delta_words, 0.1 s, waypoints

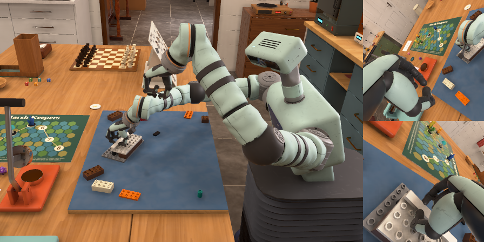R -218 723 1073, -3 100 0, -94 -3 35, 5, tips 15 27 90, 15 51 91, 5 38 53. L -53 407 830, 0 100 0, 92 0 -40, 0, tips 15 -30 90, 15 -48 92, 5 -37 62. Base. Camera 775, 2 50 87, 100 -3 0

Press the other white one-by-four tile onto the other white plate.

R down 2 close 5t500506497i501492496m500500500 L right 0 tipright 1 open 1t500500500i500500499m500500500 B500500500
